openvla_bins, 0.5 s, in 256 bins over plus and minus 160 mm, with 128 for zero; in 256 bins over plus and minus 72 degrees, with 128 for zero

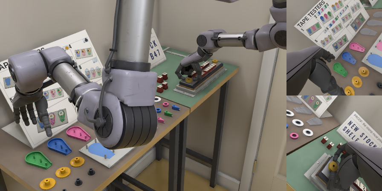R 196 -64 1396, 7 86 51, -88 -19 44, 18, tips 16 24 108, 23 69 110, 5 43 74, -11 40 66, -27 37 59. L -283 85 927, 15 91 38, 53 25 -81, 96, tips 15 12 123, 26 -105 124, 5 -106 125, -16 -106 122, -40 -102 103. Base. Camera 708, -2 -86 -51

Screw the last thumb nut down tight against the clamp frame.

125 128 127 127 41 69 48 128 128 128 128 128 128 128 128 128 128 128 128 128 128 128 128 128 128 128 128 128 255 128 128 128 128 128 128 128 128 128 128 128 128 128 128 128 128 128 128
